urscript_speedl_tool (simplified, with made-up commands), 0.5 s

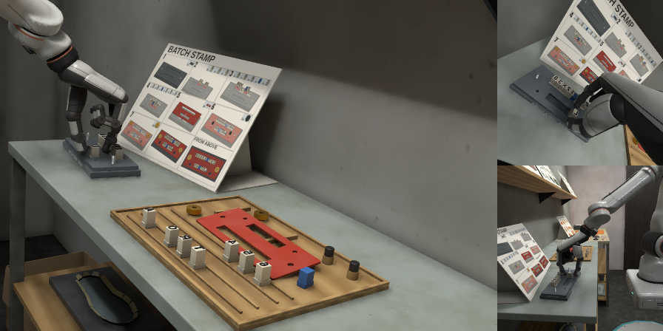R -294 338 1211, 5 100 -5, 83 -1 56, 14, tips 32 39 178, 30 91 179, 7 58 91, -14 53 83, -30 53 77. Base. Camera 388, 3 27 96, 99 -12 0

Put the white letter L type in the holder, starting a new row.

speedl(in_tool([0.000, -0.001, 0.001, 0.00, 0.00, 0.00]), a=5)
rq_move(235)
set_thumb([0.000, 0.000, 0.000])
set_index([-0.002, -0.014, -0.004])
set_middle([0.000, 0.000, 0.000])
set_ring([0.000, 0.000, 0.000])
set_little([0.000, 0.000, 0.000])
set_base([0.000, 0.000, 0.000])
